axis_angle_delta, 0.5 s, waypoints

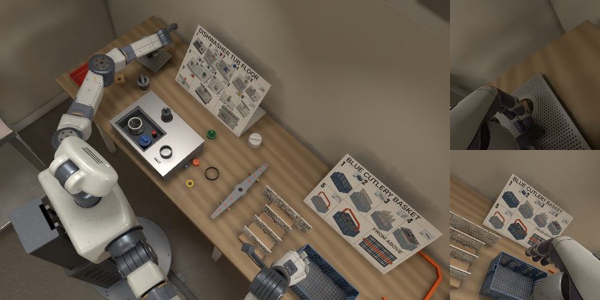R 404 -476 385, 0 0 -100, 100 0 0, 96, tips 15 -12 123, 21 106 124, 4 106 125, -13 107 122, -28 104 102. L 584 645 35, 0 0 -100, 35 -94 0, 23, tips 15 -28 125, 24 -66 126, 6 -66 126, -10 -40 66, -21 -39 60. Base. Camera 123 -446 1478, 30 30 -91, 82 -57 8

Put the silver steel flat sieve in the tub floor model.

right position: 0.0 0.0 0.0
left position: 0.0 0.0 0.0; gripper: 0.0; thumb: 0.0 -0.9 -0.1; index: 0.0 1.1 -0.1; middle: 0.0 0.9 -0.1; ring: 0.0 0.0 -0.1; little: 0.0 0.0 0.0
base: 0.0 0.0 0.0
